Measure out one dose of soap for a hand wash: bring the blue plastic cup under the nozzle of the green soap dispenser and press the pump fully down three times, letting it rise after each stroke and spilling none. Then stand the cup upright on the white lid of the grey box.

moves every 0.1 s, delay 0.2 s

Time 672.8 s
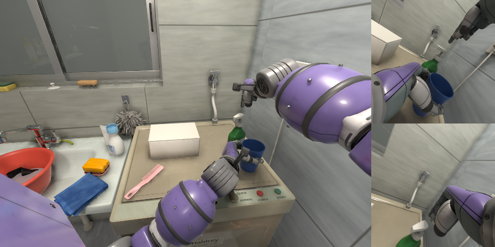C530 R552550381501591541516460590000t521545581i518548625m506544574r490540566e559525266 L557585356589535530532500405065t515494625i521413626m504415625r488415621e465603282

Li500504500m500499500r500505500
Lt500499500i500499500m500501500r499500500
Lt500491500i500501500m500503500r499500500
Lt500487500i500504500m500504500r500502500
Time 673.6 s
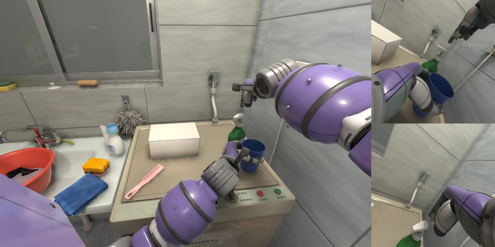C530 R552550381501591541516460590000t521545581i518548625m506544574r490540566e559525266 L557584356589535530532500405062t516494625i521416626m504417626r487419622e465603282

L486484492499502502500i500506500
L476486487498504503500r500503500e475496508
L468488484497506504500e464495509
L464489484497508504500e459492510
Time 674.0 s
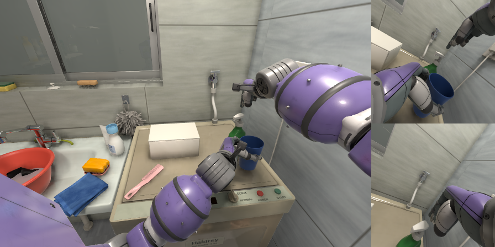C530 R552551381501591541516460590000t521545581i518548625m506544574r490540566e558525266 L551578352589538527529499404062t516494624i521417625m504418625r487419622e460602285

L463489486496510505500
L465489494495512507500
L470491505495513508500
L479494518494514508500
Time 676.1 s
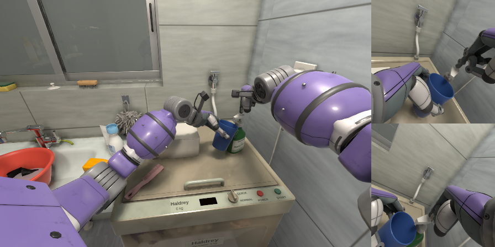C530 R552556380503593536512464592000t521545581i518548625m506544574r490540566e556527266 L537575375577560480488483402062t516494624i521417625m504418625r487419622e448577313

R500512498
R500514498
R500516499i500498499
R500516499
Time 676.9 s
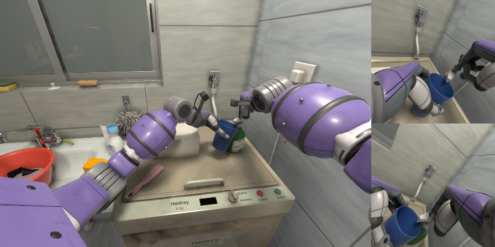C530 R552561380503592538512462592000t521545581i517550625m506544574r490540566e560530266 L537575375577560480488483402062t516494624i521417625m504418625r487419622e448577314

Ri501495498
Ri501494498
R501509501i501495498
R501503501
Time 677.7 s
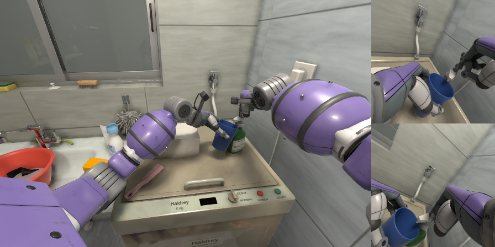C530 R552558380503593537512463592000t521544580i517547624m506544574r490540566e557528266 L537575375577560480488483402062t516494624i521417625m504418625r487419622e448577313

R500497500i500501500
R501501500
R500506499
R500512499
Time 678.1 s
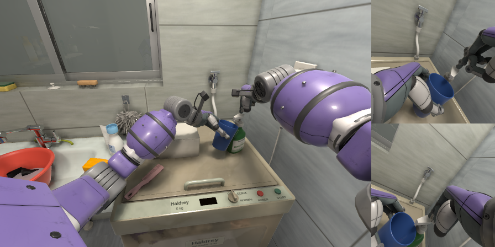C530 R552556381503593536512464593000t521544580i518545623m506544574r490540566e556527267 L537575375577560480488483402062t516494624i521417625m504418625r487419622e448577313

R500515498
R500516498i500502501
R500517498
R500517499i499503501
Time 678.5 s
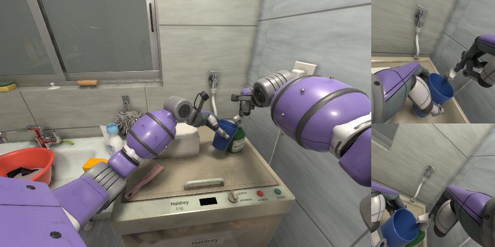C530 R552559380503593537512463592000t521544580i518546624m506544574r490540566e559529266 L537575375577560480488483402062t516494624i521417625m504418625r487419622e448577313

R500515500
hold
hold
hold
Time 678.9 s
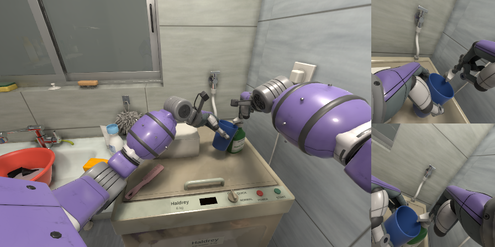C530 R552561380502593538512462592000t521544581i517549625m506544574r490540566e560530266 L537575375577560480488483402062t516494624i521417625m504418625r487419622e448577314

Ri500499500
R502512502
R502507502i500498499
R501499503
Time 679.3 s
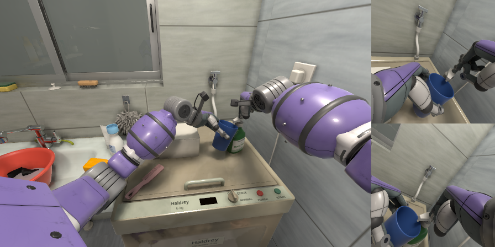C530 R552561380502593538512462592000t521545581i517550625m506544574r490540566e560530266 L537575375577560480488483402062t516494624i521417625m504418625r487419622e448577314

R501490503i500498499
R501488503
R501491502
R500495501i500499500
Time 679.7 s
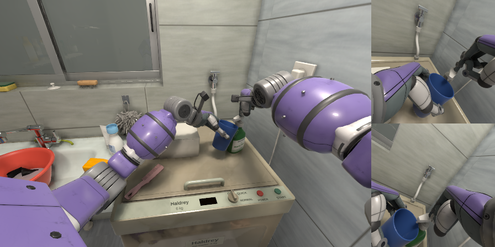C530 R552557380503593536512464592000t521545581i517547624m506544574r490540566e557527266 L537575375577560480488483402062t516494624i521417625m504418625r487419622e448577313

R500499500
R500504500i500501500
R500510499
R500514499i500502501
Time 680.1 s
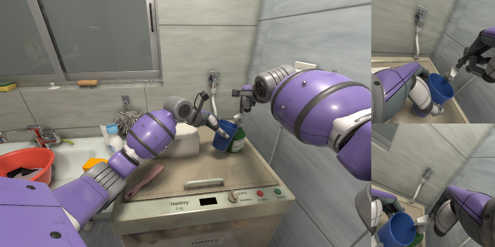C530 R552556381503593536512464593000t521545581i517546624m506544574r490540566e556527267 L537575375577560480488483402062t516494624i521417625m504418625r487419622e448577313

R500516499i500501501
R500517499
R501517500
R501516501
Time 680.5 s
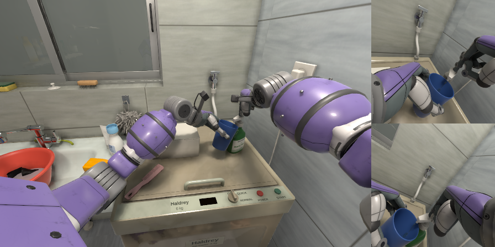C530 R552560381503593537512463592000t521545581i517548625m506544574r490540566e558529266 L537575375577560480488483402062t516494624i521417625m504418625r487419622e448577314

hold
Ri499500500
R501515501i499500500
L501501502
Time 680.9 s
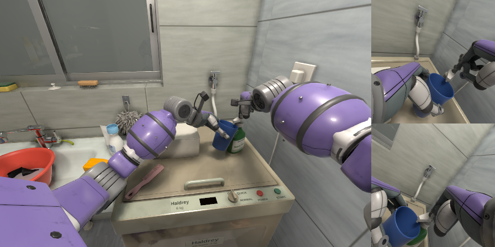C530 R552561381502593538512462592000t521545581i517548625m506544574r490540566e559530267 L537575375577560480488483402062t516494624i521417625m504418625r487419622e448577314

hold
hold
R501512502
R501507502
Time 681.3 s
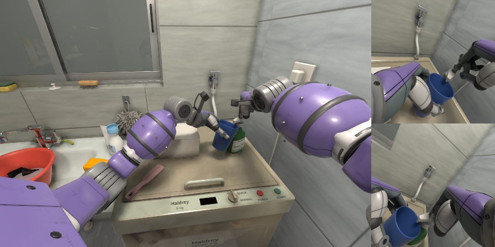C530 R552561381502592538512462592000t521545581i517549625m506544574r490540566e560530266 L537575375577560480488483402062t516494624i521417625m504418625r487419622e448577314

R501499502i500499500
R501490502
R502483504500500500500 L500500501
R502477506503500499500 L498499501500500501500
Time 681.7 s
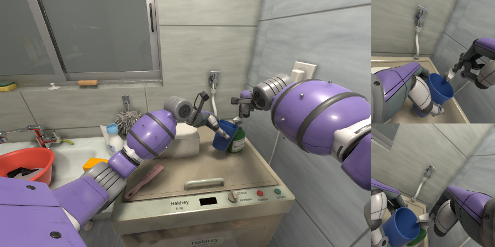C530 R552559380502593537512463592000t521545581i517547624m506544574r490540566e558529266 L537575375577560480488483402062t516494624i521417625m504418625r487419622e448577314

R501474507506500499500 L493497502
R502475508507500499500 L488494503501501502500
R502481508507500499500 L484488505
R502489506505501499500 L483482507502500499500
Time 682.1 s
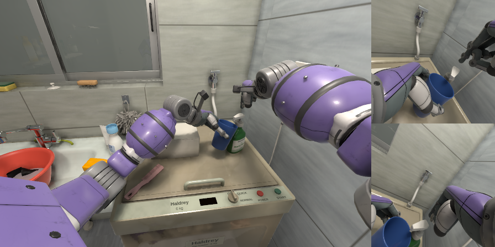C530 R553549383503591542512458590000t521545581i517547624m506544574r490540566e553524267 L535574375576561480488483402062t516494624i521417625m504418625r487419622e446575314

R502494503 L481476508503500496500
R500498501501500500500 L480473508504500493500
L475475508504500491500
L469478509504499490500
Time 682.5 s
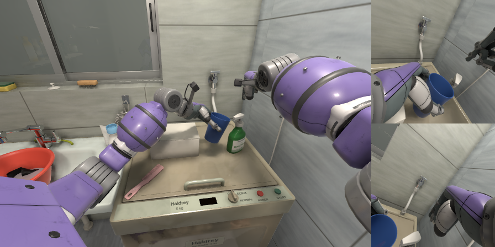C530 R553544385504588547512453587000t521545581i517547624m506544574r490540566e552523267 L527565378578560482487487402062t516494624i521417625m504418625r487419622e442572315

L463484509504499490500
L461490507504500491500
R500500500 L459496506504500491500
L459500505503499492500
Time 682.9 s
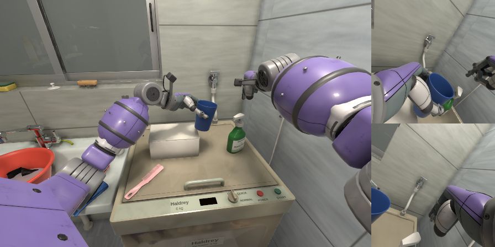C530 R553544385504588547512453587000t521545581i517547624m506544574r490540566e552523267 L516557382585550486487494401062t516494624i521417625m504418625r487419622e435573312

L464506504502499494500
L473510503502500496500
L483511502501500497500
L493509501
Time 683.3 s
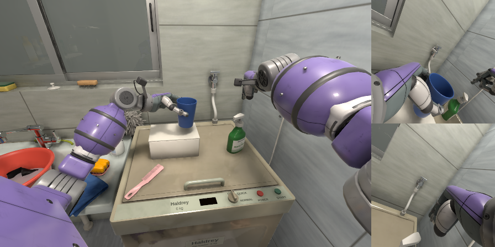C530 R553544385504588547512453587000t521545581i517547624m506544574r490540566e552523267 L498557384591540489488501401062t516494624i521417625m504418625r487419622e425577304

L499506500
hold
hold
hold
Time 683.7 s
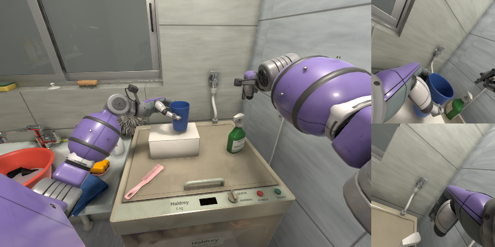C530 R553544385504588547512453587000t521545581i517547624m506544574r490540566e551523267 L494560384592538489488502401062t516494624i521417625m504418625r487419622e425578303

hold
hold
hold
hold
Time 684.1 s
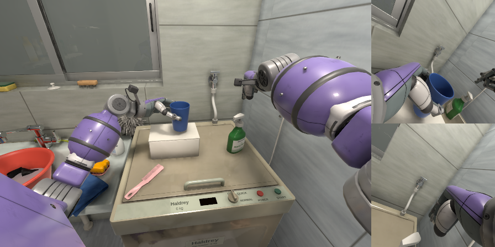C530 R553544385504588547512453587000t521545581i517547624m506544574r490540566e551523267 L494560384592538489488502401062t516494624i521417625m504418625r487419622e425578303

hold
L500501501
L500504501499500500500
L500505500
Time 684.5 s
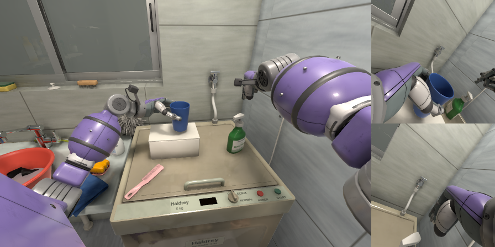C530 R553544385504588547512453587000t521545581i517547624m506544574r490540566e551523267 L494560384592538489488502401062t516494624i521417625m504418625r487419622e425578303

L501505500
L501504500
L500504500
L500503500
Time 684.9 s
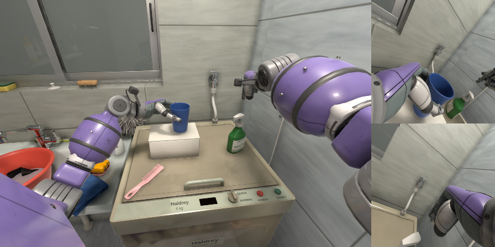C530 R553544385504588547512453587000t521545581i517547624m506544574r490540566e551523267 L495562385592538489488501401062t516494624i521417625m504418625r487419622e425579303

L500503500
L500504500
L500500500
hold
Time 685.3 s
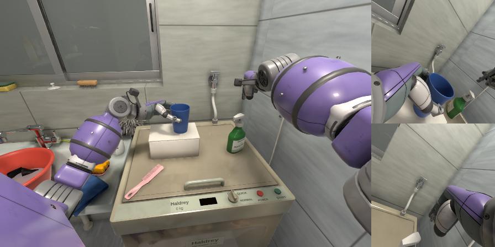C530 R553544385504588547512453587000t521545581i517547624m506544574r490540566e551523267 L495563385592538489488501401062t516494624i521417625m504418625r487419622e425580302

hold
hold
L500500500
hold
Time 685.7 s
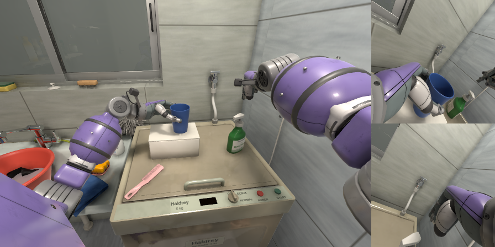C530 R554544385504588547512453587000t521545581i517547624m506544574r490540566e551523267 L495562385592538489488501401062t516494624i521417625m504418625r487419622e425579302

Lt499493500i500503500m500502500r500502499
Lt500499500i500500501m500501500r500500501
Lt500501500i500499500m500499500r500499500
Lt500502500i500498500m500498500r500498500
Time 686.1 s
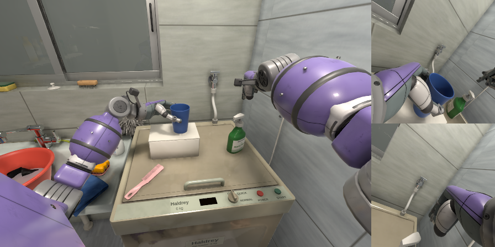C530 R553544385504588547512453587000t521545581i517547624m506544574r490540566e551523267 L495562385592538489488501401062t516494624i521417625m504418625r487420622e425579302

Lt500502500i500498500m500497500r500497500
Lt500502500i500497500m500497500r500497500
Lt500507500i500491500m500490500r500488500
Lt499506500i500491500m500490500r500488500
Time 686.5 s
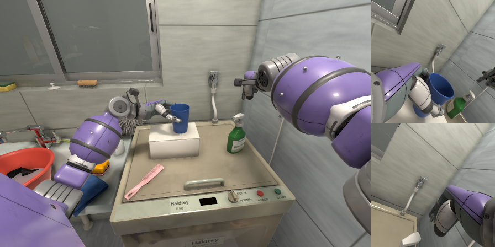C530 R553544385504588547512453587000t521545581i517547624m506544574r490540566e551523267 L495562385592538489488501401067t516497624i521415626m504416625r487417622e425579302

Lt499503500
hold
L498499500t500504500i500494500m500494500r501494499
L493496501m500495500
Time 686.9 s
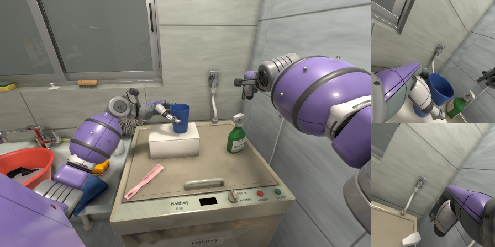C530 R553544385504588547512453587000t521545581i517547624m506544574r490540566e551523267 L495562385592538489488501401083t515503624i521405626m504405625r487405622e425579302

L485491502
L476486503
L468483504
L461479505
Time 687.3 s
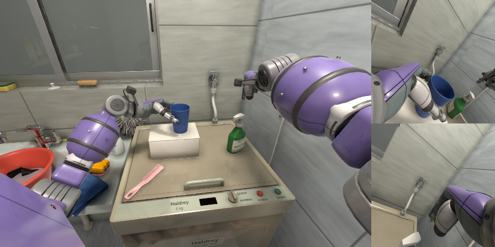C530 R553544385504588547512453587000t521545581i517547624m506544574r490540566e551523267 L491560385592538489488501401092t515507624i521399626m504400625r488400621e424578302

L460478505
L465481505
L474485504
L482489502
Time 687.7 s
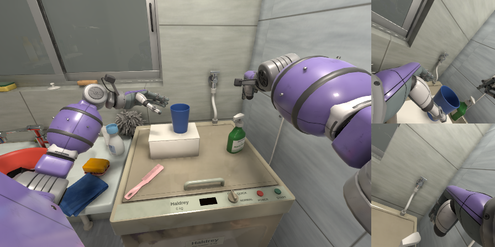C530 R553544385504588547512453587000t521545581i517547624m506544574r490540566e552523267 L476552387592538489488501401092t515507624i521399626m504400625r488399621e418572303

L490494501
hold
hold
hold
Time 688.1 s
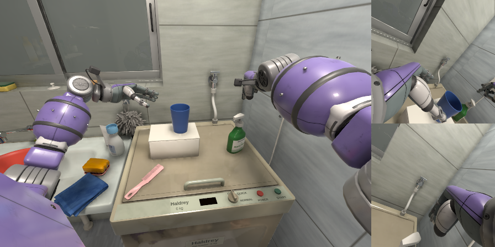C530 R553544385504588547512453587000t521545581i517547624m506544574r490540566e551523267 L467547388592538489488501401092t515507624i521399626m504400625r488399621e416568305

hold
L500500500
hold
hold
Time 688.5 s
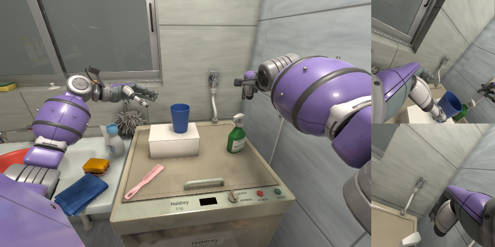C530 R553544385504588547512453587000t521545581i517547624m506544574r490540566e551523267 L467547388592538489488501401092t515507624i521399626m504400625r488399621e416568305

hold
hold
hold
hold
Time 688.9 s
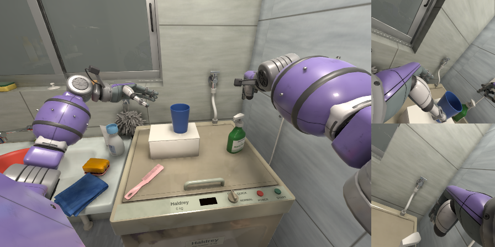C530 R553544385504588547512453587000t521545581i517547624m506544574r490540566e551523267 L467547388592538489488501401092t515507624i521399626m504400625r488399621e416568305

hold
hold
hold
hold
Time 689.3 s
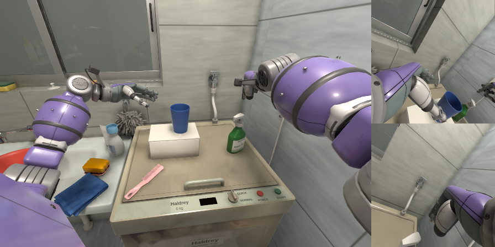C530 R553544385504588547512453587000t521545581i517547624m506544574r490540566e551523267 L467547388592538489488501401092t515507624i521399626m504400625r488399621e416568305

hold
hold
hold
hold
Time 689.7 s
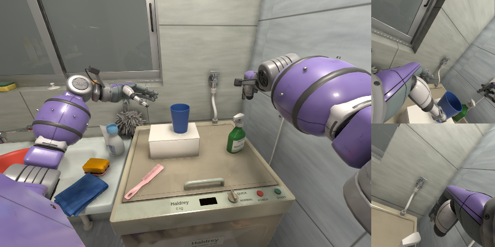C530 R554544385504588547512453587000t521545581i517547624m506544574r490540566e551523267 L467547388592538489488501401092t515507624i521399626m504400625r488399621e416568305

done
